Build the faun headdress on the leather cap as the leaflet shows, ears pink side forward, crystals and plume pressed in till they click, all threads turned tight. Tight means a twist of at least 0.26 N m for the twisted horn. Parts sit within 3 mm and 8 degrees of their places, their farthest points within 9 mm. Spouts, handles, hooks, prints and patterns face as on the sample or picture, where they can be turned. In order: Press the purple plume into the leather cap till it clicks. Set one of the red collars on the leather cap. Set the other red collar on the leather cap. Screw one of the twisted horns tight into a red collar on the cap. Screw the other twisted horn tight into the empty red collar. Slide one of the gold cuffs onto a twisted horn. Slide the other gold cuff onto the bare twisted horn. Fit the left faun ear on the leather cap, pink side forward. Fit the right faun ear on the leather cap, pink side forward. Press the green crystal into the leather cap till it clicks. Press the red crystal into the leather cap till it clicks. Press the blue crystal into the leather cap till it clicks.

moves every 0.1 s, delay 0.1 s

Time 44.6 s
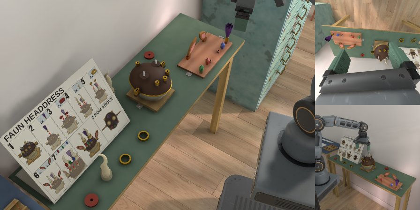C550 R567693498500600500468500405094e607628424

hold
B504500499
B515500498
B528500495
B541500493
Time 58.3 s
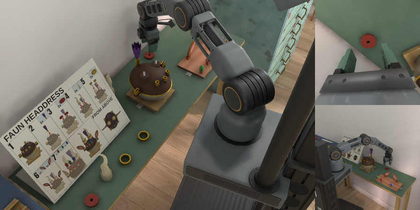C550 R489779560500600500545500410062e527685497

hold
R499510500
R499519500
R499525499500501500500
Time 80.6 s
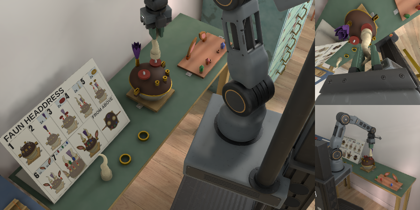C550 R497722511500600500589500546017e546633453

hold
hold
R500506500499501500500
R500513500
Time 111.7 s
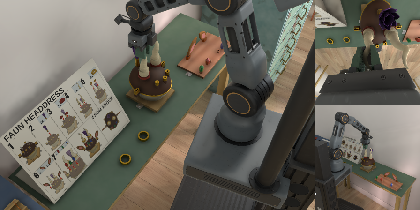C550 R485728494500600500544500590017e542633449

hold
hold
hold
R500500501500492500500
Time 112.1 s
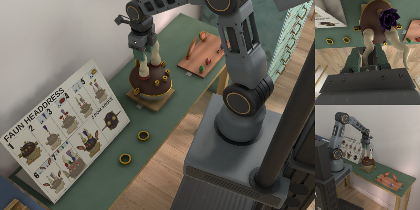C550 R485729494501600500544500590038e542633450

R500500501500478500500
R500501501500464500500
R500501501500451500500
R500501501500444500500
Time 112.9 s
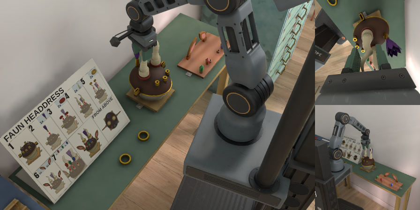C550 R485730495500600500426500567038e542633450

R500501500500442500500
R500501500500442500500
R500501500500442500500
R500501500500443500500
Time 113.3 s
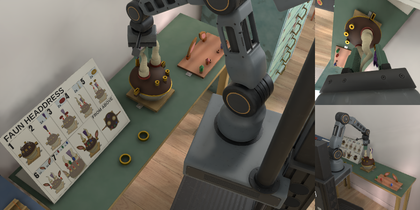C550 R485730495500600500401500485038e542633450

R500501500500443500500
R500501500500442500500
R500501500500442500500
R500501500500443500500
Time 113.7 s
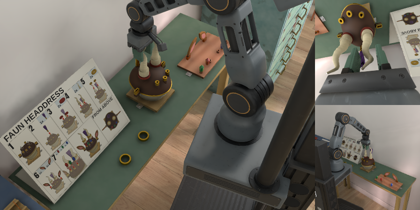C550 R485730495500600500449500414038e541633450

R500501500500443500500
R500501500500442500500
R500500500500443500500
R500500500501442500500
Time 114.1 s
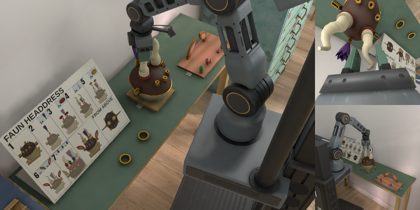C550 R485731495500600499534499406038e541633451

R500501500501442500500
R500501500500442500500
R500501500500442500500
R501501500500443500500
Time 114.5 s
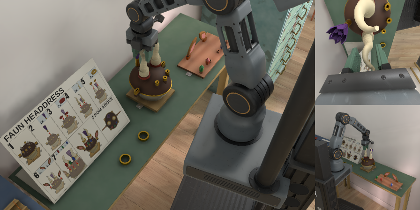C550 R485731495500600500595500468038e541634451

R501501500500443500500
R500501500500448500494
R500501500500458500500
R500500500500471500479
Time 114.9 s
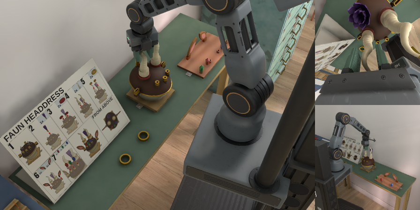C550 R485732495500600500588500547036e541634451

R500500500500487500500
hold
hold
R500500500499508501500
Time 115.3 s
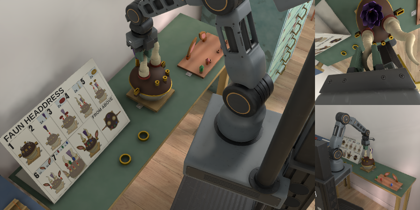C550 R485732495501600501578499562021e541634451

R500500500499522501494
R500500500499537501500
R500500501499549502500
R500500501500555502500
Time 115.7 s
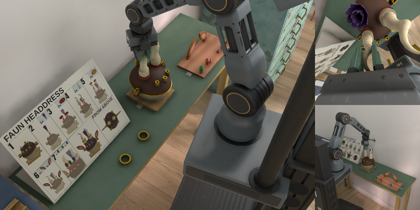C550 R485732495501600500597498525021e541634451

R500500500500557502500
R500500500500558502500
R500500500500558502500
R500500500501557501500
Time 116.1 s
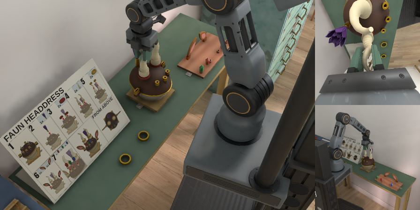C550 R485732495501600499574499433021e540634451

R500500500501558501500
R500500500501558501500
R500500500501557501500
R500500500501558500500
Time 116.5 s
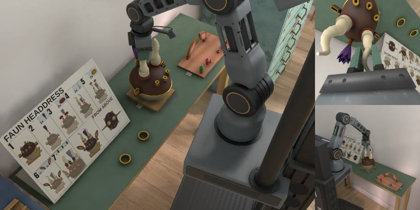C550 R485732495500600499505499400021e541634451

R500500500501557500500
R500500500501557500500
R500500500501558499500
R500500500501557499500
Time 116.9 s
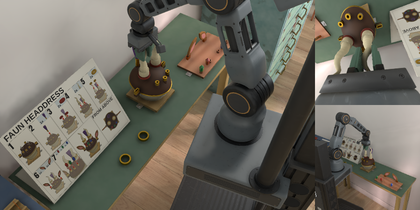C550 R486732495499600499419499441021e541634451

R500500500501557499500
R500500500500558499500
R500500500500558499500
R499500500500558499500
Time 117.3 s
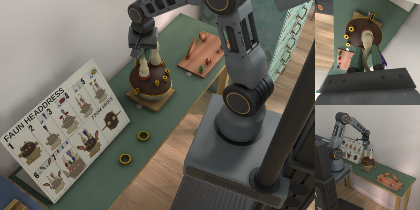C550 R486732495499600500403499526021e541633450

R499500500499557499500
R499500500499557499500
R499500500499558499500
R500500500498558499500
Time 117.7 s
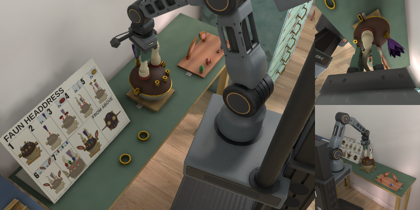C550 R485732494500600501459499591021e541633450

R500500500498557500500
R500500500498552500500
R500500500498543500500
R500500500498529501500
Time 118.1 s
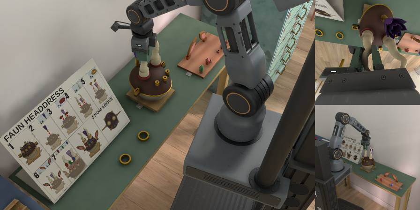C550 R485732495501600502534498594021e541634450

R500500500498513501500
hold
hold
R500500500498500501517
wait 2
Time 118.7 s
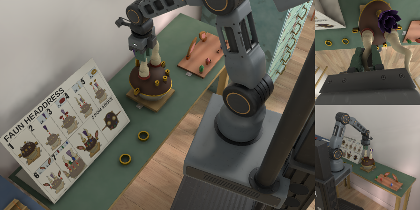C550 R485732495501600501545498589021e541634451

hold
hold
hold
R500500500500497500500
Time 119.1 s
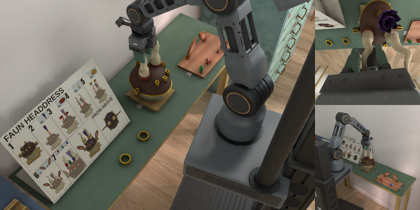C550 R485732495500600500545500589038e541634451

R500500500500485500500
R500500500500471500500
R500500500500457500500
R500500500500447500500
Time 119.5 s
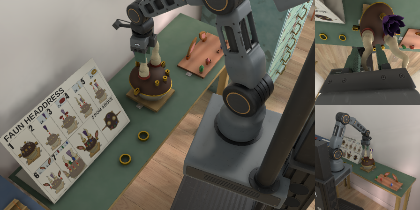C550 R485732495500600500523500597038e541634451

R500500500500443500500
R500500500500442500500
R500500500500443500500
R500500500500443500500
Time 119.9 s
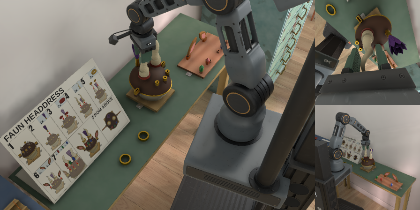C550 R485732495500600500442500581038e541634451

R500500500500442500500
R500500500500443500500
R500500500500442500500
R500500500500443500500
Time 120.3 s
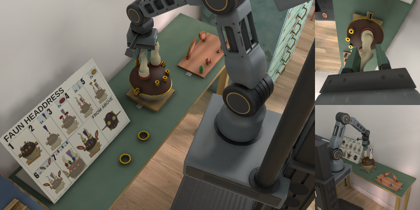C550 R485732495500600500400500507038e541634451

R500500500500443500500
R500500500500443500500
R500500500500443500500
R500500500500443500500
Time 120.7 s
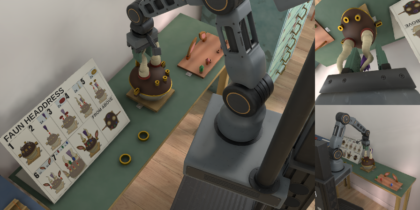C550 R485732495500600500432500427038e541634451

R500500500500442500500
R500500500500442500500
R500500500500442500500
R500500500500443500500
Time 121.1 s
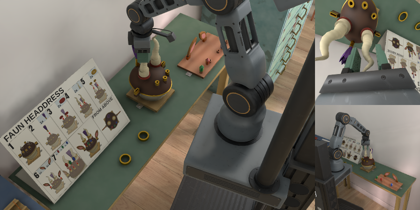C550 R485732495500600500513500401038e541634451

R500500500500442500500
R500500500500442500500
R500500500500443501500
R500500500500443501500
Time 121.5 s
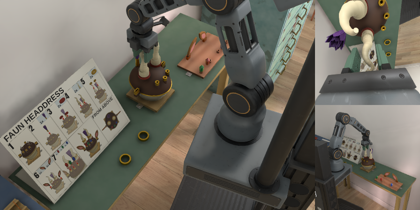C550 R485732495500600500585499448038e541634451

R500500500501442500500
R500500500501444500495
R500500500500453500500
R500499500500464500462
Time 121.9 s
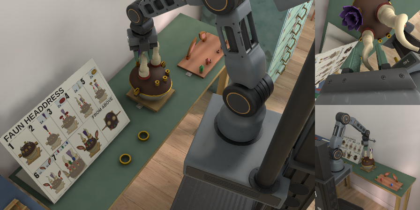C550 R485732495500600500595500532038e541634451

R500500500500480500500
R500500500500493500500
hold
R502500501502503497500
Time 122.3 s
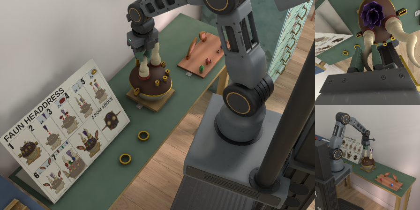C550 R485732494497600498578503562020e541634451

R502500501502514496500
R501500501501527496500
R501500501501540496500
R501500501500550496500
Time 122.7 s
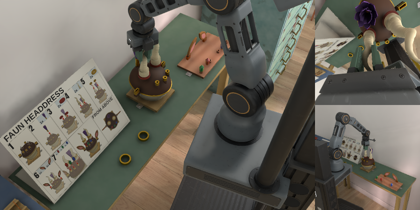C550 R485732495497600499590503544020e541633451

R502500501499553496500
R502500500498553496500
R501500500498554497500
R501500500497554497500
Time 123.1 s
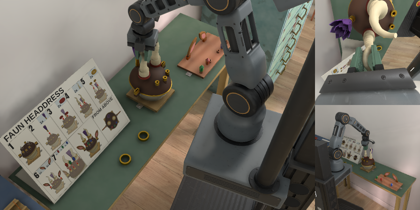C550 R485732495497600502595503468020e542633450

R501500500496553498500
R501500499496553499500
R501500499496554499500
R501500499495554500500
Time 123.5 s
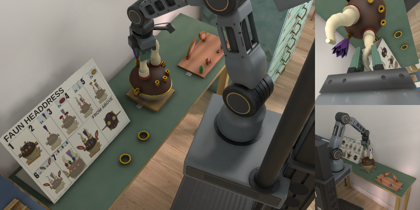C550 R485732495499600504541504409020e541633450

R501500499496554501500
R500500499496554502500
R500500499496554503500
R500500499497553504500
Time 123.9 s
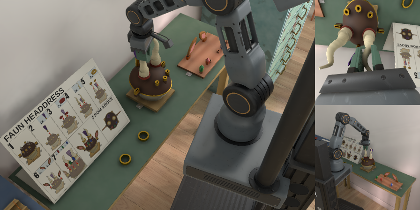C550 R486732495502600503460504408020e541634451

R500500499498554504500
R499500500499554504500
R499500500499554505500
R499500500500553505500
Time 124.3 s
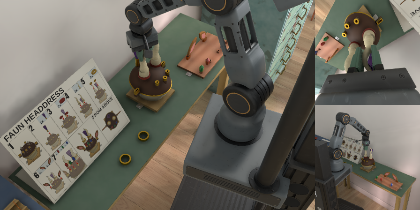C550 R486732495504600500403504477020e540634451

R499500500501553504500
R499500500502553504500
R499500501503554504500
R499500501503553503500
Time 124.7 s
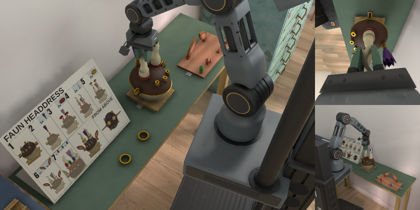C550 R486732494503600498411504546020e540634452

R499500501504547502500
R500500501504538502500
R500500502504523504500
R501500503505510506500
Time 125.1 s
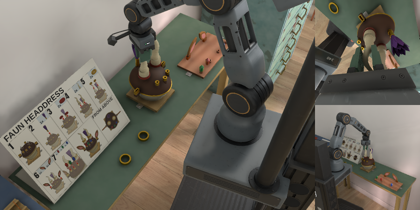C550 R485732494505600496457506590021e539635452

hold
hold
R501500503506504507518
hold
R501500503506503507500
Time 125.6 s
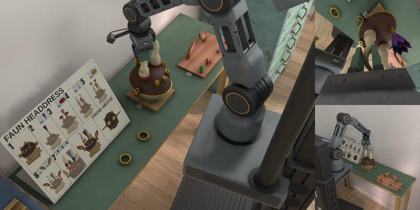C550 R485732494506600495463507593020e539635452

hold
R499500500
hold
hold
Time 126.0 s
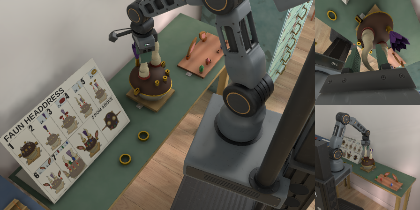C550 R486732495501600500465501594038e541634451

hold
R500487500
R500474500
R500467499
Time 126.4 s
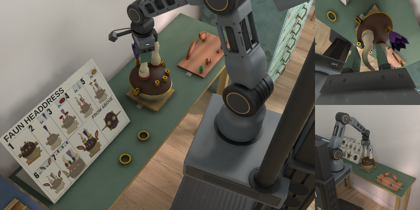C550 R486730495500600500465500594038e542633450

R498468499500499500522
R488480496
R477498490499498501500
R471519479497495504500
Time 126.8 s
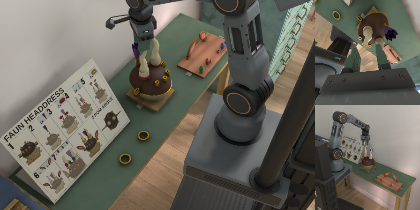C550 R484717494499600501465499593038e545631446

R472534468496493509500
R482542461494493513500
R493543459492493516500
R501539462491494518500
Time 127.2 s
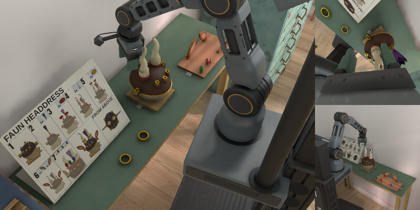C550 R472730481488599494456500590060e540633447

R506534467491495518500
R508531471491496517500
R509528476490496516500
R510526478490497516500
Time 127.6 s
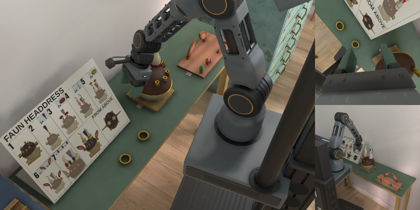C550 R474746465464591478449500586060e538634448

R509526478490497517500
R510529477487496520500
R510532479486496522500
R510535482488497520500
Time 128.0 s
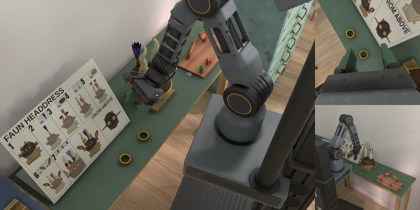C550 R479758455444573461444502583060e529641458

R510537485491498516500
R507531490494499510500
R503522496497499504500
R501511498
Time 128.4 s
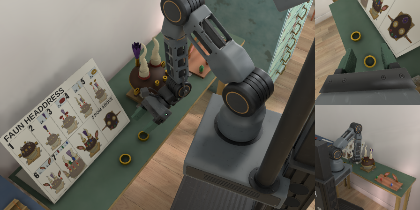C550 R483774448430551450441500581060e516663475

R501503499500500500500
R500500500
hold
hold
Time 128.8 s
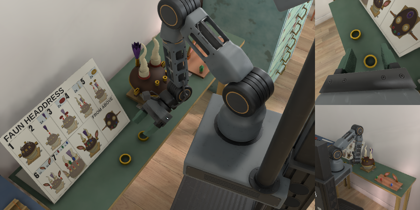C550 R483777448430550449441500581060e515666477

hold
R501507500
R501516500
R500520500
R501520500500500500492
